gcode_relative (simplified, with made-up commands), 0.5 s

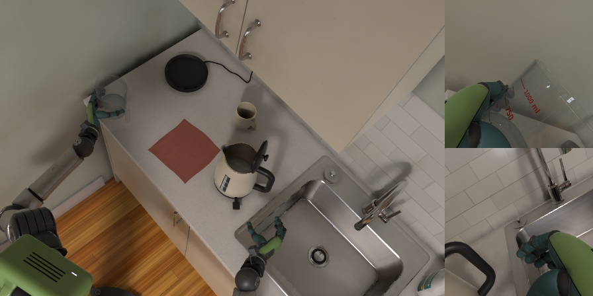R 695 32 136, 23 87 -43, 97 -26 0, 80, tips 15 -1 124, 21 94 126, 4 94 126, -13 95 121, -28 96 107. L 403 700 69, 96 27 -12, 27 -96 -1, 96, tips 14 10 123, 21 -115 118, 4 -111 123, -13 -110 120, -28 -106 101. Camera 246 -233 1530, 28 36 -89, 90 -42 11

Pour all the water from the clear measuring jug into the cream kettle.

T1 G91 G1 X0.0 Y0.0 Z0.0 A0.0 B0.0 C0.0 S79.6
T2 G91 G1 X26.4 Y-59.0 Z38.7 A-2.0 B0.8 C-8.3 S93.0
